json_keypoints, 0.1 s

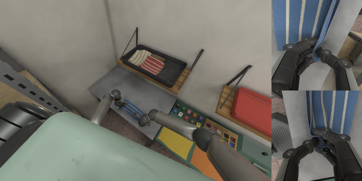R 399 87 31, 18 13 -97, 96 -22 15, 0, tips 0 -4 143, 23 2 144, 0 12 148, -23 2 144. L 465 332 31, 5 -3 -100, -99 9 -6, 0, tips 0 6 143, 23 -3 144, 0 -12 147, -23 -2 144. Base. Head 23 54. Camera 121 30 913, 53 22 -81, 39 -92 0
{"right": {"points": [377.3, 71.5, 148.3, 389.6, 89.3, 29.9, 408.8, 84.8, 32.9], "thumb": [0.0, -4.4, 142.8], "index": [23.0, 1.8, 143.8], "middle": [0.0, 12.5, 147.7], "ring": [-23.0, 1.8, 144.2]}, "left": {"points": [459.0, 335.9, 151.2, 455.3, 332.9, 30.8, 475.2, 331.1, 31.9], "thumb": [0.0, 6.0, 142.7], "index": [23.0, -2.6, 144.1], "middle": [0.0, -11.7, 147.4], "ring": [-23.0, -2.3, 144.0]}, "base": [0.0, 0.0, 0.000], "head": [0.397, 0.950]}

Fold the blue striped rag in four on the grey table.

{"right": {"points": [372.3, 73.2, 147.5, 384.7, 91.0, 29.0, 404.0, 86.5, 32.1], "thumb": [0.0, 2.7, 138.9], "index": [23.0, 1.8, 143.9], "middle": [0.0, 1.9, 144.2], "ring": [-23.0, 1.3, 144.1]}, "left": {"points": [457.7, 337.0, 150.0, 453.0, 333.4, 29.7, 472.9, 331.7, 30.7], "thumb": [0.0, -1.2, 139.2], "index": [23.0, -1.7, 143.7], "middle": [0.0, -2.5, 143.7], "ring": [-23.0, -2.0, 143.9]}, "base": [-0.1, 0.1, 0.000], "head": [0.395, 0.948]}
